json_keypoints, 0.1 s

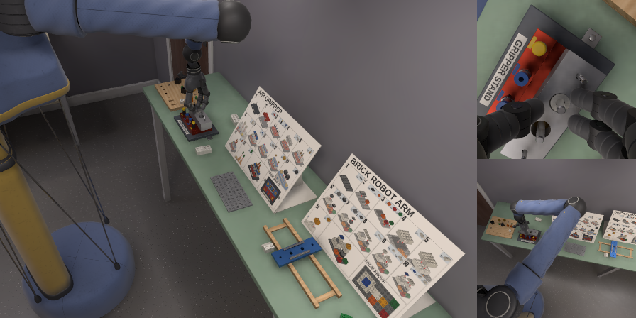R 664 -218 88, 4 -1 -100, 97 23 4, 25, tips 0 -24 177, 15 23 178, -15 23 178. Base. Camera -207 -1364 1004, 54 54 -65, 73 -69 4
{"arm": {"points": [658.6, -217.0, 208.3, 641.8, -223.2, 87.5, 685.9, -213.0, 89.3], "thumb": [0.0, -24.4, 176.6], "index": [15.2, 23.4, 178.4], "middle": [-15.2, 23.3, 177.6]}, "base": [0.0, 0.0, 0.000]}

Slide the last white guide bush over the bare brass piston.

{"arm": {"points": [659.9, -212.0, 230.8, 643.3, -218.6, 110.0, 687.1, -206.8, 111.9], "thumb": [0.0, -24.5, 176.5], "index": [15.2, 23.6, 178.3], "middle": [-15.2, 23.6, 177.6]}}
